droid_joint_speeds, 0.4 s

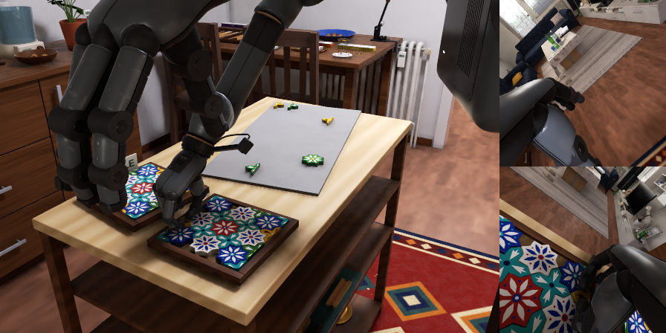R joints 84 36 -124 78 -22 3 122, 573 7 806, 2 0 -100, 54 84 1, 4, tips 17 30 108, 25 57 109, 6 45 64, -14 42 56. L joints 67 124 -56 119 -98 85 -102, 429 443 1162, 0 1 -100, -49 -87 0, 96, tips 17 13 122, 29 -106 123, 6 -107 125, -18 -107 121. Torso joints 682. Base. Camera 315 716 1285, 16 -89 -44, -99 -17 -1

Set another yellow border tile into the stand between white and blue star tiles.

[-0.01, -0.01, 0.00, -0.01, 0.00, 0.00, 0.00, 1.00, -0.003, -0.013, 0.004, 0.000, 0.012, 0.006, 0.000, 0.000, 0.000, 0.000, 0.000, 0.000, 0.00, 0.00, 0.00, 0.00, 0.00, 0.00, 0.00, 0.00, 0.000, 0.000, 0.000, 0.000, 0.000, 0.000, 0.000, 0.000, 0.000, 0.000, 0.000, 0.000, 0.000, 0.000, 0.000, 0.000]
